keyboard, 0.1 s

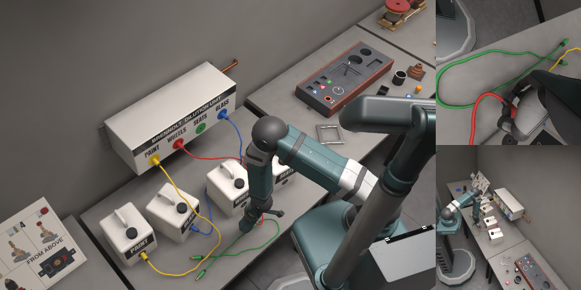R 127 1432 739, 12 77 63, -55 58 -61, 3, tips 17 34 106, 19 59 108, 7 45 63. Base. Camera 1469, 0 79 61, 100 0 0

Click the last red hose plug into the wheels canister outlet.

> d4 f1 w8 k1 e3 l1 x3
